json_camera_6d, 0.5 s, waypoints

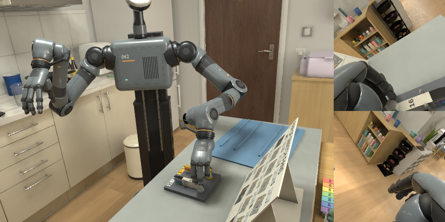R -448 -22 949, 8 94 35, -9 35 -93, 96, tips 17 -13 122, 29 106 123, 6 107 125, -18 107 121. L 112 233 890, 8 94 34, 27 -35 90, 15, tips 17 -31 123, 25 -63 124, 6 -63 124, -13 -41 57. Base. Camera 596, -7 -94 -34
{"right": {"position": [-0.448, -0.022, 0.949], "rotation": [0.993, -0.045, -0.109, -0.086, 0.352, -0.932], "gripper": 0.096, "thumb": [0.017, -0.013, 0.122], "index": [0.029, 0.106, 0.123], "middle": [0.006, 0.107, 0.125], "ring": [-0.018, 0.107, 0.121]}, "left": {"position": [0.112, 0.233, 0.890], "rotation": [-0.959, -0.018, 0.283, 0.272, -0.346, 0.898], "gripper": 0.015, "thumb": [0.017, -0.031, 0.123], "index": [0.025, -0.063, 0.124], "middle": [0.006, -0.063, 0.124], "ring": [-0.013, -0.041, 0.057]}, "base": [0.000, 0.000, 0.000]}

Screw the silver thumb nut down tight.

{"right": {"position": [-0.448, -0.022, 0.950], "rotation": [0.993, -0.045, -0.109, -0.086, 0.352, -0.932], "gripper": 0.096, "thumb": [0.017, -0.013, 0.122], "index": [0.029, 0.106, 0.124], "middle": [0.006, 0.107, 0.125], "ring": [-0.018, 0.107, 0.121]}, "left": {"position": [0.114, 0.232, 0.892], "rotation": [-0.614, -0.228, 0.755, 0.786, -0.264, 0.559], "gripper": 0.000, "thumb": [0.019, -0.051, 0.116], "index": [0.024, -0.054, 0.121], "middle": [0.006, -0.053, 0.120], "ring": [-0.013, -0.042, 0.057]}, "base": [0.000, 0.000, 0.000]}
